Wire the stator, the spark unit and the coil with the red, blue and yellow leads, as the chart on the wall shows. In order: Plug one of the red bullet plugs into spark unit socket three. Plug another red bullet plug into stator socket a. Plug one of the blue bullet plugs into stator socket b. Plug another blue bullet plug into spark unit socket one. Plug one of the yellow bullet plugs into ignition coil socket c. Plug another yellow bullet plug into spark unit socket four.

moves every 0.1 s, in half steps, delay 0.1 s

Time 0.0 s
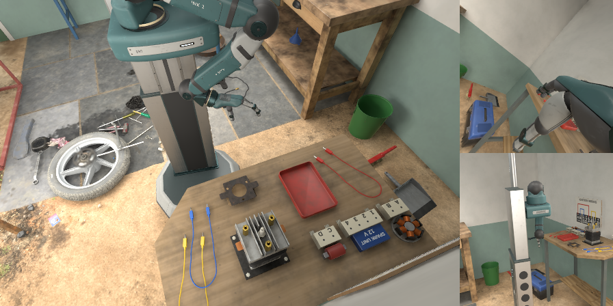C555 R508685423548588495586452483096t515488623i521606624m504606625e518589417

hold
Rm500498500
Ri498500500m500481499
Ri496500500m500456485
Ri495500500m501444462
Rm502457456
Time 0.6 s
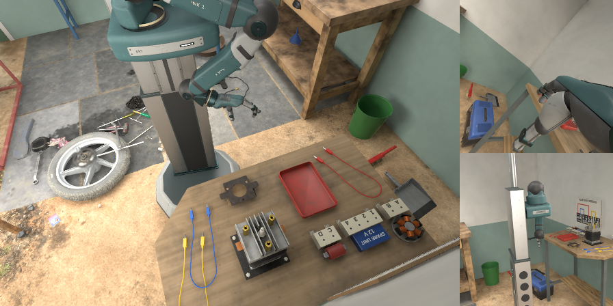C555 R508685423548588495586452483092t515488623i519606624m504586623e518589417

Ri498500500m502481467
Rm501495486
Rm501498493
Rm500500495
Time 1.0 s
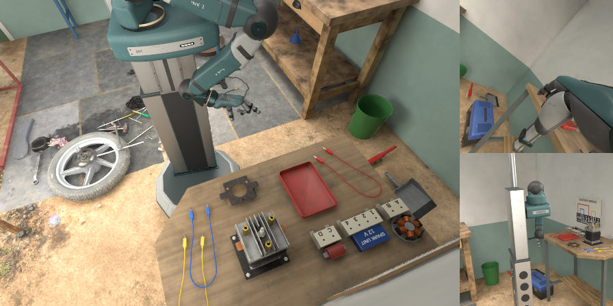C555 R508685423548588495586452483071t515488623i516605624m506544579e518589417

R500502500
R500512500e500512500
R500522500e500524500
R500532500e500534500
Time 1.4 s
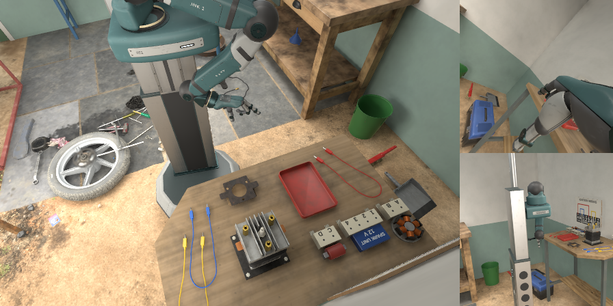C555 R508688423548588495586452483072t515488623i516605624m506544574e518590417

R500542500e500542500
R498550500e498550500
R500550500e498550500
R500548500e498546500
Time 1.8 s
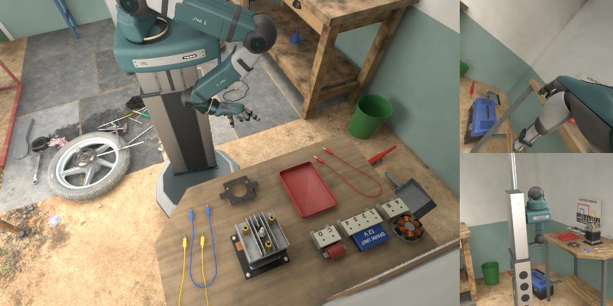C555 R508696423548588495586452483072t515488623i516605624m506544574e518599417

R500540500e500540500
R500538500e500540500
R500544500e500544500
R500546500e500546500
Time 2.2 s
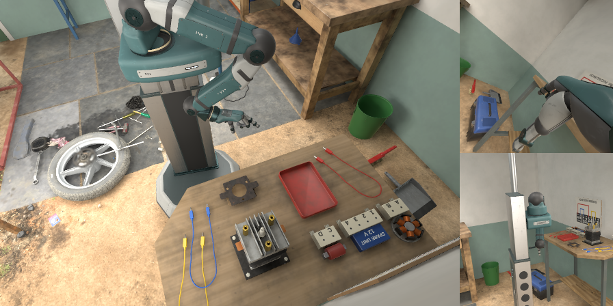C555 R508707423548588495586452483072t515488623i516605624m506544574e518608417

R498542500e500544500
R498540500e500542500
R500540500e500540500
R500540500e500540500
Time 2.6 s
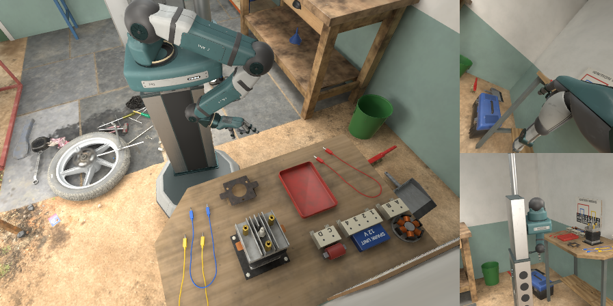C555 R508717423548588495586452483072t515488623i516605624m506544574e518618417

R500542500e500540500
R500538500e500538500
R500538500e500538500
R500538500e500538500
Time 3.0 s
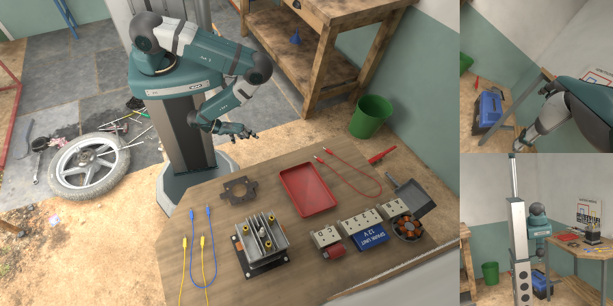C555 R508726423548588495586452483072t515488623i516605624m506544574e518627417

R500536500e500538500
R500532500e502534500
R500522500e504526500
R500510500
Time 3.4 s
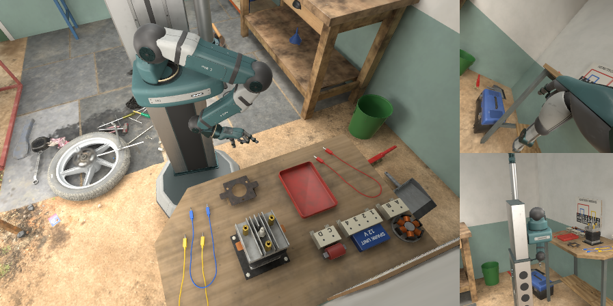C555 R508733423548588495586452483072t515488623i516605624m506544574e518635417

hold
hold
hold
hold
R518512497498498500500t500508501i499493501
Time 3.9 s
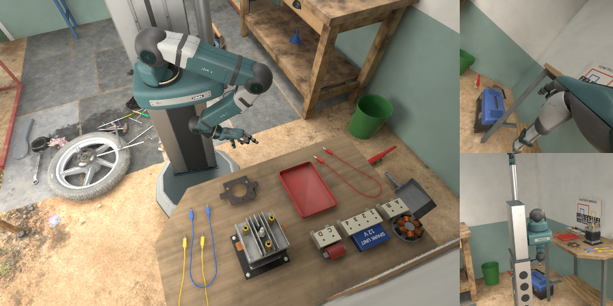C555 R508734423548588495586452483072t515488623i516605624m506544574e519637417

R540520491494498500500t500512501i499489501
R561522486488496503500t500514501i500487501
R579514483486494503500t500513500i500487500
R593492480482492503500t500513500i500487500
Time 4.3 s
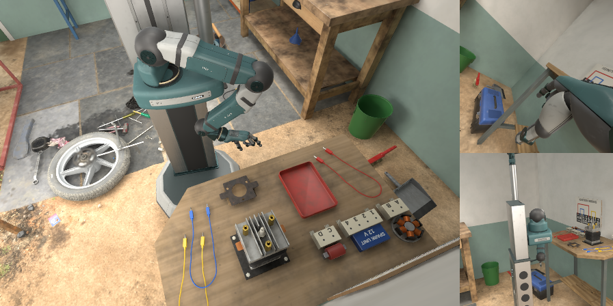C555 R516737421547588492587452487055t515499624i515594625m506544574e519634417

R601470479478490503500t500513500i500487500
R597448480478490503500t500513500i500487500
R587428480478490503500t500511500i500488500
R573414481478490503500t500509500i500488500
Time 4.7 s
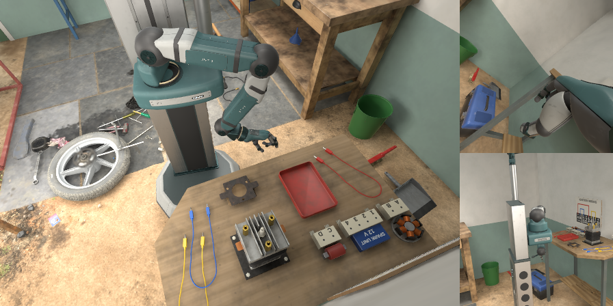C555 R535733417546587483588453498035t515512624i515581625m506544574e522617417

R559406484478490501500t500508500i500495500
R549398485478490501500t500508500i500495500
R541396485478490503500t500502499i500496499
R539394481474490504500t501512497i502484496m500500498
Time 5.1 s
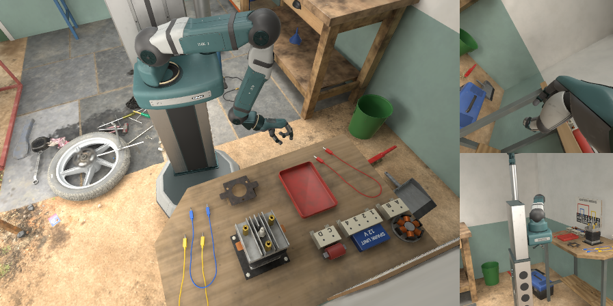C555 R552711412546584471589456515017t515524624i515569625m506544574e519591417

R541400477470488506500t500504499i500496499m500499500
R554418464463486512500t501515497i502488497m500500498
R569440451457484517500t499498501i499503501m500500501
R580476441459486519500t501508498i501493498m500500499
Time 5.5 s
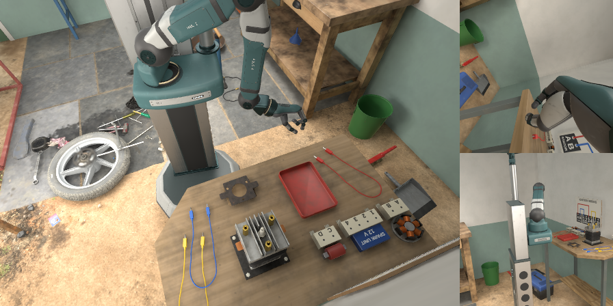C555 R562689406545578456589467532003t516533623i516559623m506543573e509568417

R586506436465488520500t499492502i498509502m500500502
R574524443473490518500i499508502
R559530452479492515500
R542526465485494511500
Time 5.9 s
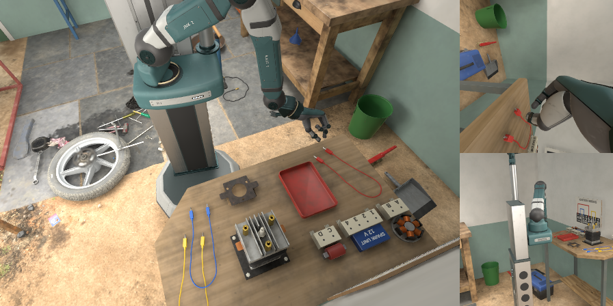C555 R579688393540570440588490547006t515532623i516562624m506543574e508567414

R527520476490496507500
R513510489
hold
R500500500500500500500
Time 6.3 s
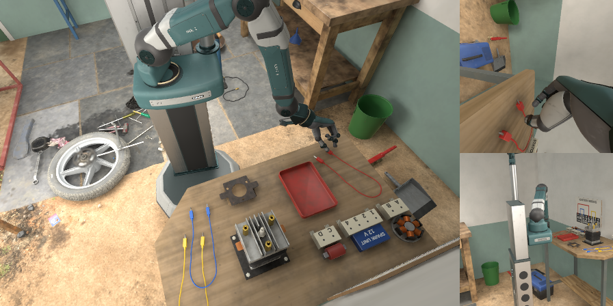C555 R586693387538567436586500551011t515528624i516565625m506544574e511572412

R498500500
R498502500
R502516500
R504530498
R504532498
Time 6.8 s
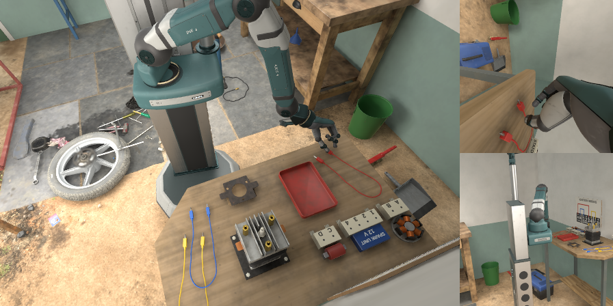C555 R586694387538567436586500551011t515528624i516565625m506544574e511574411

R502526500
R498516500
hold
hold
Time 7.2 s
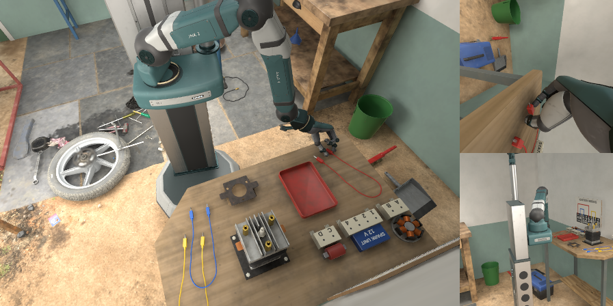C555 R587699387538567436586499551011t514528624i515565625m506544574e514578411

Rt501505500i500497500
R500504500
Ri500496500
Rt501504500i500496500
Rt501504500i501495500
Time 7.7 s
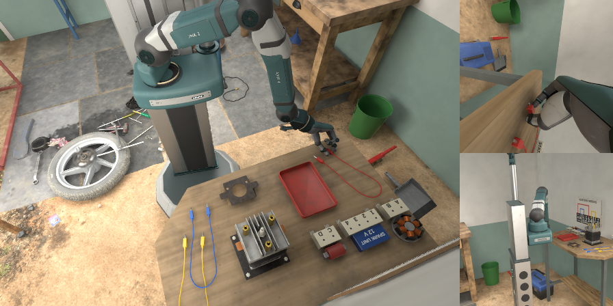C555 R587699387538567436586499551007t514531624i515564625m506544574e514578411

Rt501504500i501495500
Rt501504500i501494500
Rt501504500i501493500
Rt500504500i501492499
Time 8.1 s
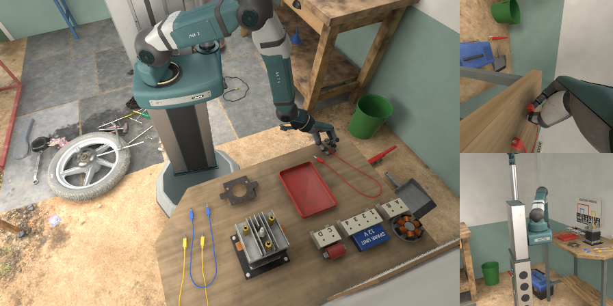C555 R587699387538567436586499551002t515535624i515562626m506544574e514578411

Rt500501500i501494499
Rt500502499i501493498m500500498
Rm500500497
Rt500504499i501492498
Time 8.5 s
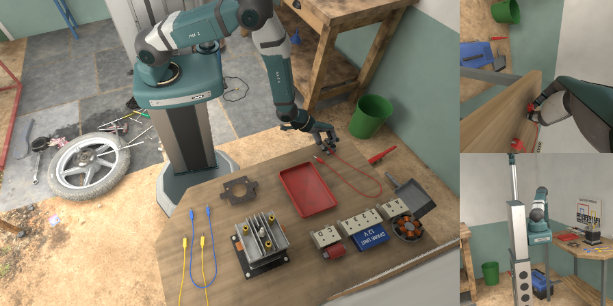C555 R587699387538566436586499551001t515536625i515560627m506544574e514578411

Rm500500498
hold
R498506498502502504500
R500504496513508509500
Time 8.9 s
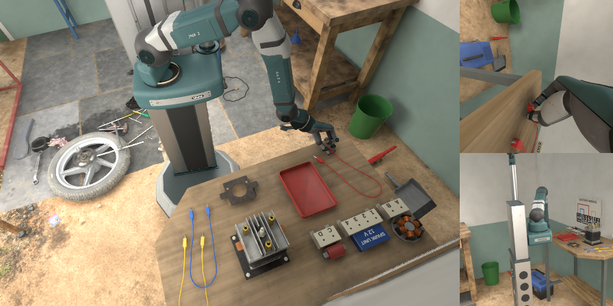C555 R587699387538566436586499551000t515537625i515560627m506544571e514578411

R500502494525516516500
R502502494533524518500
R502502494535528516500
R502504494535530514500
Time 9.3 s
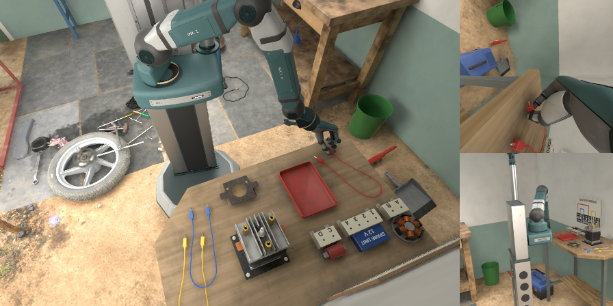C555 R587699387526579444591499541000t515537625i515559627m506544571e512575411

R501504492535532512500
R499506492535534510500
R499506492533536508500
R497508492532536506500
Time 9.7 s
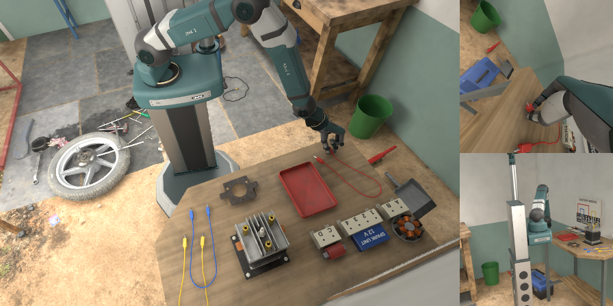C555 R588698387510591461598499521000t514537625i515559627m506544571e511574409

R497508492530538502500
R495508490530538500500
R495508490528538498500t502504499m500500499
R495508492528538496500
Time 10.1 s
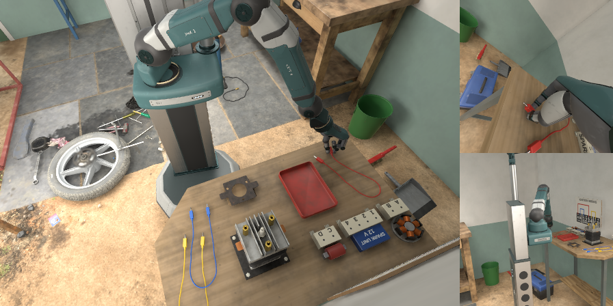C555 R588698386500599485600499490000t514536625i516559627m506544571e510574408

R493508492528540494500
R493508492528540492500
R493508492525538490500
R494508494525538488500
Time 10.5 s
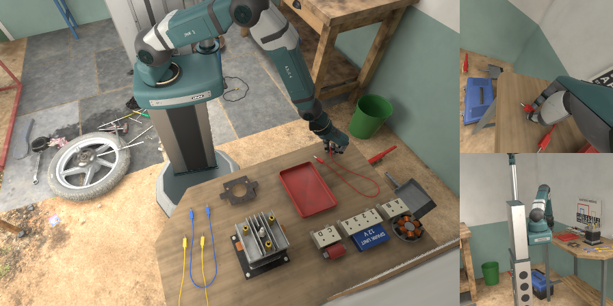C555 R588698386504600505592499462000t515536625i516558626m506544570e510574406

R492508495525538486500
R492510497525538484500
R492510499525538480500
R492512499525536478500
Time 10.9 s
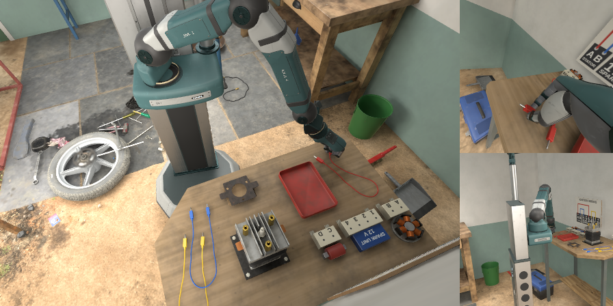C555 R587698385515597519580499440000t514536625i516558626m506544570e509574405

R492512499525534476500
R492514501522532473500
R492514501522530471500
R494514500520526469500
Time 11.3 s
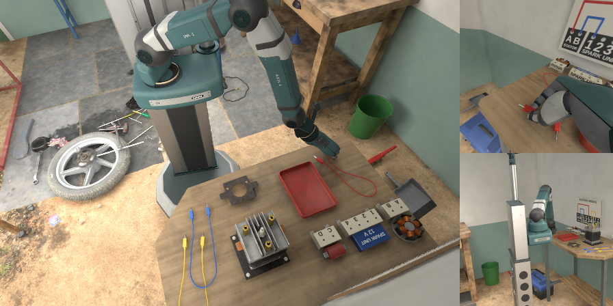C555 R587698385538588529561500421000t515537624i516559627m506544570e510575404

R494514500518522471500
R496512502511512483500
hold
hold
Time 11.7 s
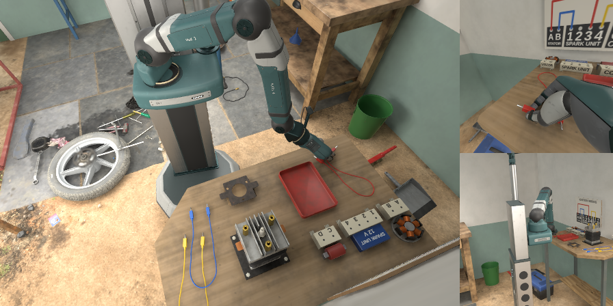C555 R586699385561572531546499411000t516536625i516558626m506544570e512580403

hold
hold
hold
hold
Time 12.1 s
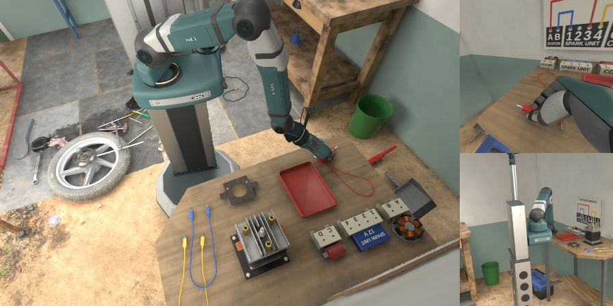C555 R586699385562572531546499411000t516536625i516558626m506544570e512580403

R500494502
R500474502t500511497i502490497
R500440502t501518494i503483494m500500498
R496410502t501516494i503485495m500500497
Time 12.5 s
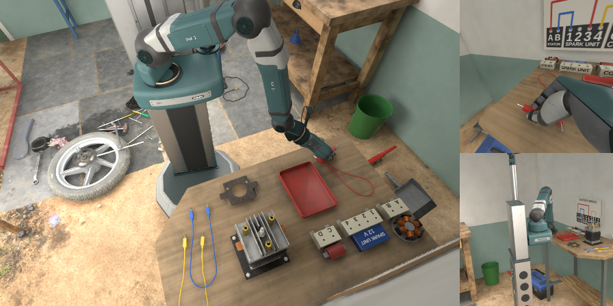C555 R586696385562572532546500411000t516536625i516558626m506544570e511578403

R496386500t501513496i502487496m500500497
R494374498t501514495i502486495m500500497
R490368499500502498500t501515494i502483493m500500497
R488368499t501518493i503480492m500500497
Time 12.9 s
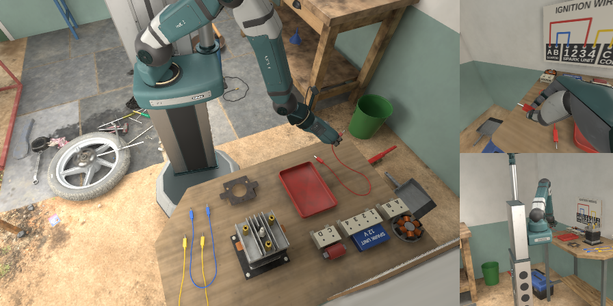C555 R585673385562572531546500411000t516538624i516558627m506544567e500559407

R486370499500502498500t501520492i503479491m500500497
R484370499500502498500t502523491i504477491m500501498
R482368499498502496500t502525489i505475489
R482368499m500501499
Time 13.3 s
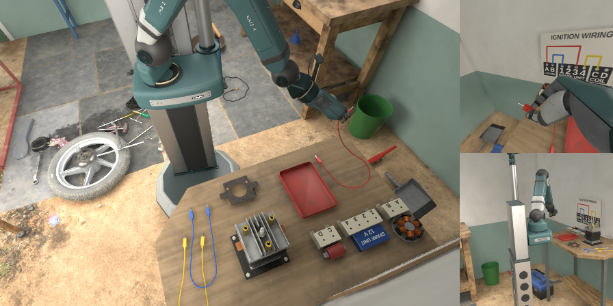C555 R583647384564571530544499410000t516537624i516557626m506544564e481541413

R484368497500502498500
R486370497500502496500t502524490
R488370499
R490368499498500498500
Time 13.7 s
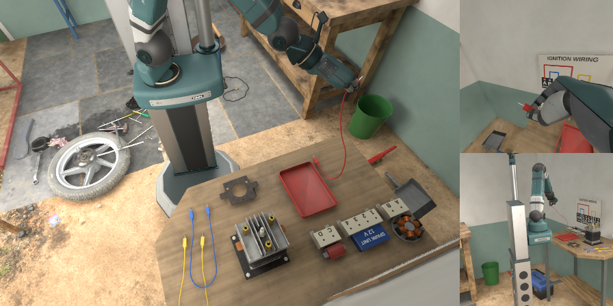C555 R579614383566569529543497410000t516538624i516558626m506545563e462531420

R492368499498500496500
R492370497
R488370493500502496500
R483370485498504496500
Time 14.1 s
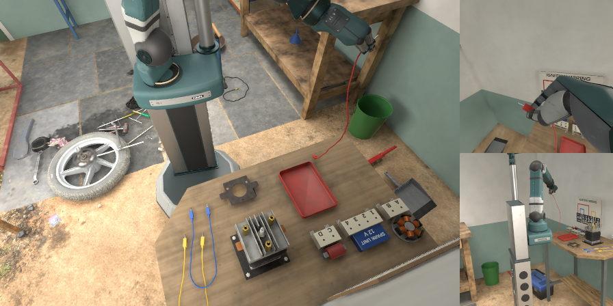C555 R576585383568568527542495409000t516538624i516558626m506545563e448528426

R475380478498506496500
R466396470496506498500
R458424463492506501500
R449450457486506503500
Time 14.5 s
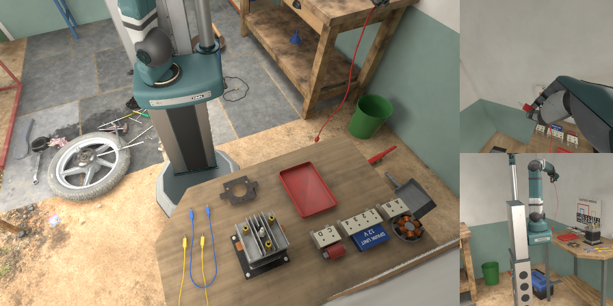C555 R572561379570567524539492408000t516538624i516558626m506545563e441527429

R441476450478502507500
R434496446473502512500
R432502440471500516500
R430506438469500522500
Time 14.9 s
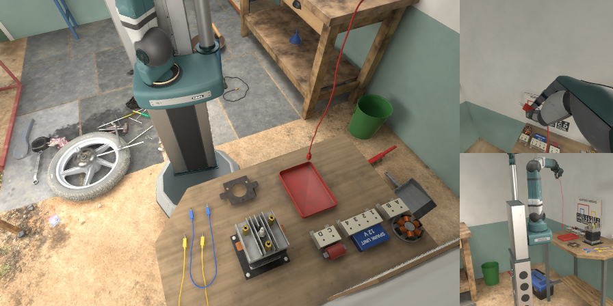C555 R558552367567573511537480409000t516538624i516558626m506545563e434527432

R428506437472498528500
R430506436474498532500
R432504438478496535500
R438508444480494535500
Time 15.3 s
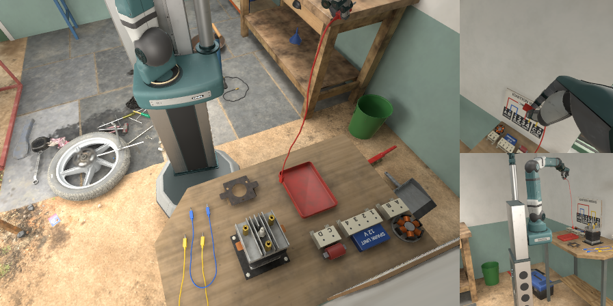C555 R545554355554584497542469415000t517538624i516558626m506545563e432528435

R445518451478490531500
R451534459474488528500t500524490
R460564469472484526500
R469596478472482526500
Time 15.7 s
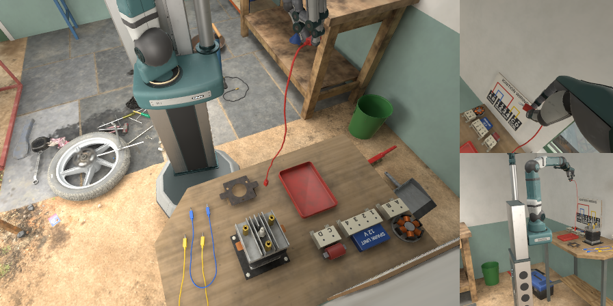C555 R530559342531593481557466425000t517538624i516558626m506545563e433528435

R483622489469480524500
R500640502465474520500
R523638517461470517500
R546630527459466515500
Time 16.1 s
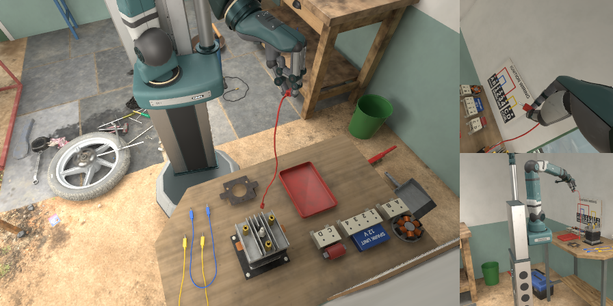C555 R526584339519591463574462444000t516538624i516558626m506545563e433528435

R562622530459464515500
R572616529461464517500
R576614523463466518500
R575612513463470518500
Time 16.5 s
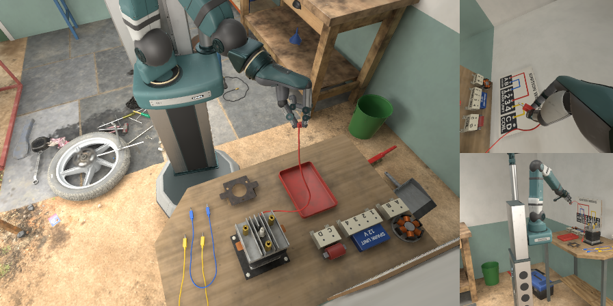C555 R538611344521578442589460479000t516538624i516558626m506545563e445528424

R572610503465472520500
R570612495465474520500
R567610486465478520500
R565610476465480518500
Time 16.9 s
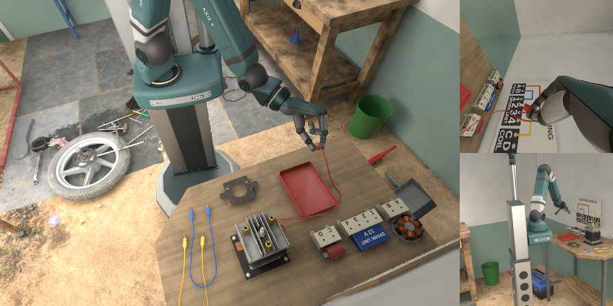C555 R553635344524564427596473508000t516538624i516558626m506545563e469536408

R562608464471486514500t499524490
R561606454477490512500
R565602444485494509500
R566596438490498505500
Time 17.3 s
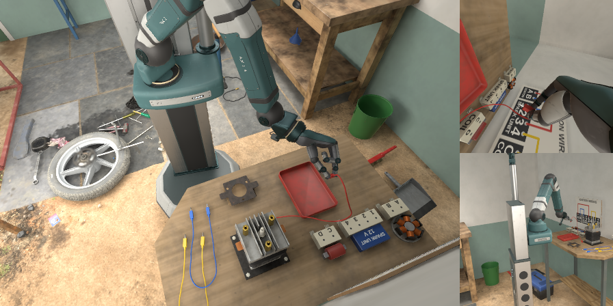C555 R566659336526549417597489523000t514538624i516558626m506545563e490555395

R564582438
R563564444498502498500t506524490
R559544450
R553528456
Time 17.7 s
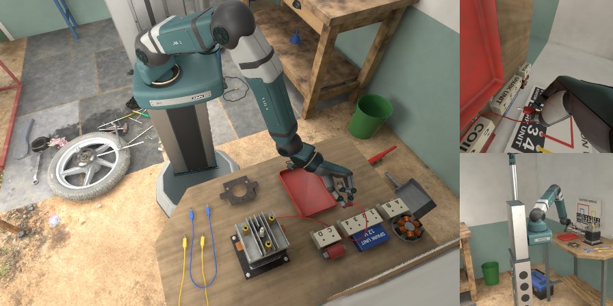C555 R580678323525545414597493524000t510539624i516557626m506545563e501577386

R548518463
R538510469
R527506480
R515502491502500500500t507521492i504478491
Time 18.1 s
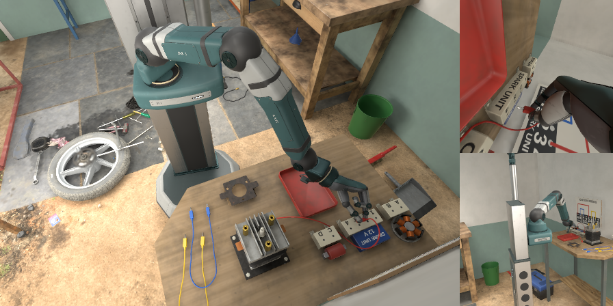C555 R589683316524545414597492523000t511538624i516557626m506545563e505588383

R508500497t507514495i503485494
Rt506512496i502488496
hold
hold
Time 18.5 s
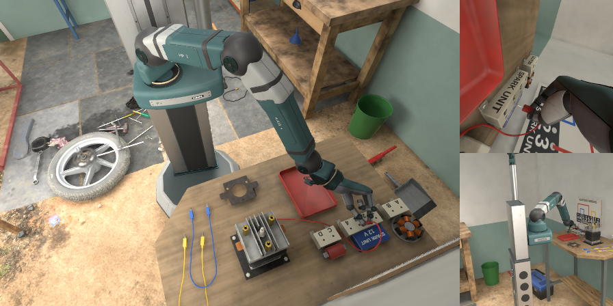C555 R592683314524545414597492523000t514538624i517558626m506545563e505590382

hold
hold
hold
hold
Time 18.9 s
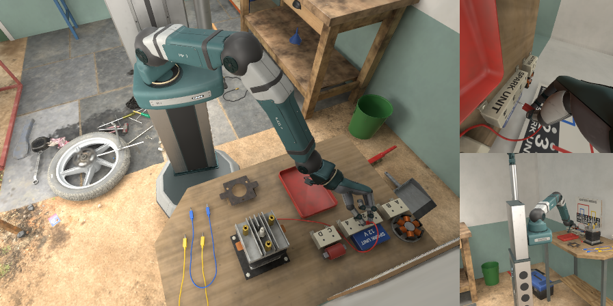C555 R592683314524545414597492523000t516538624i516558626m506545563e505590383

hold
hold
hold
hold
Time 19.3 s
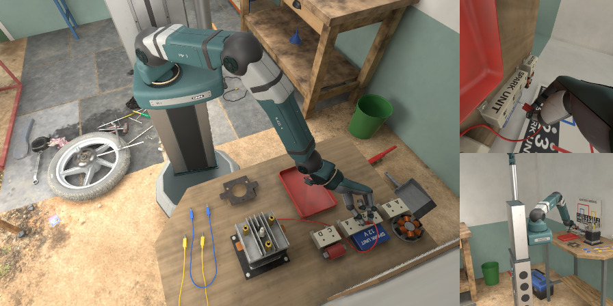C555 R592683314524545414597492523000t516538624i516558626m506545563e505590383

Rt500512496
hold
hold
hold
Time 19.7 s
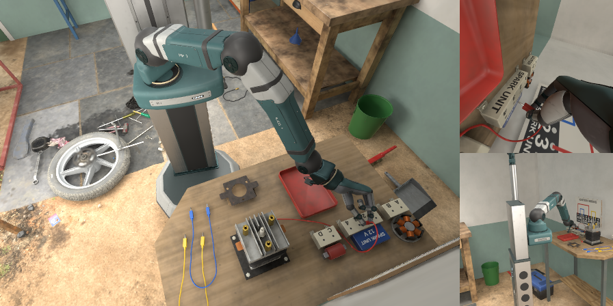C555 R592683314524545414597492523000t516538624i516558626m506545563e505590383

hold
hold
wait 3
R498484498
R498464498
